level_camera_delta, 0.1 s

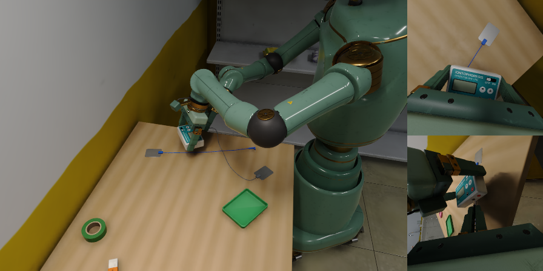R 3 664 803, -45 53 -72, -26 70 67, 4. L -66 668 756, -32 94 -13, -36 0 93, 100. Camera 720, 0 66 75, 100 1 0

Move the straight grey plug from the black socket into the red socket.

R502500505500500500496 L500499500500500500486
